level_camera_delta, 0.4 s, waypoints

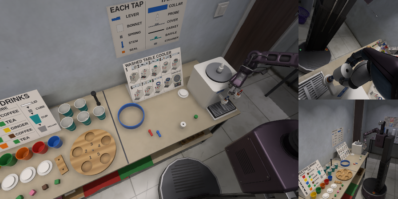R 493 717 517, 0 100 0, -66 0 -75, 29, tips 13 18 104, 20 60 105, 5 59 105, -9 36 47, -18 35 43. Base. Camera 988, 2 85 53, 100 -2 0

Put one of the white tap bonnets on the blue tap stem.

R500513502499500499485t501514497i499494499m500494498r500500500l501499501 B500500500
